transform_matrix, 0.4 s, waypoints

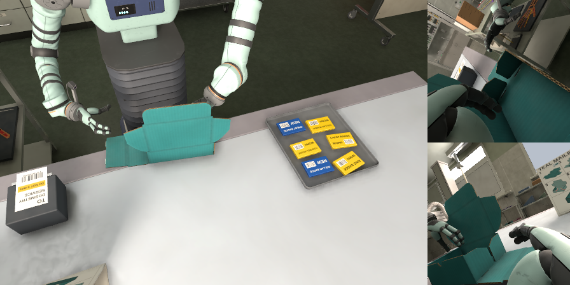R 379 -171 823, 14 97 -20, 96 -9 25, 81, tips 13 -32 89, 18 110 89, 3 111 91. L 541 66 862, 22 -7 -97, 14 99 -4, 65, tips 12 -1 104, 17 -78 106, 4 -78 106. Base. Camera 1071 -92 1541, -55 23 -81, 34 94 3
right matrix: -0.224 0.965 0.139 0.379 0.225 -0.087 0.970 -0.171 0.948 0.248 -0.198 0.823; gripper: 0.081; thumb: 0.013 -0.032 0.089; index: 0.018 0.110 0.089; middle: 0.003 0.111 0.091
left matrix: -0.966 0.137 0.221 0.541 0.124 0.990 -0.071 0.066 -0.228 -0.041 -0.973 0.862; gripper: 0.065; thumb: 0.012 -0.001 0.104; index: 0.017 -0.078 0.106; middle: 0.004 -0.078 0.106
base: 0.000 0.000 0.000

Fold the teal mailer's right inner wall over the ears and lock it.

right matrix: -0.233 0.964 0.129 0.379 0.222 -0.077 0.972 -0.172 0.947 0.255 -0.196 0.823; gripper: 0.080; thumb: 0.012 -0.032 0.089; middle: 0.003 0.110 0.091
left matrix: -0.988 0.139 0.065 0.539 0.139 0.990 -0.015 0.046 -0.067 -0.006 -0.998 0.809; index: 0.017 -0.079 0.105
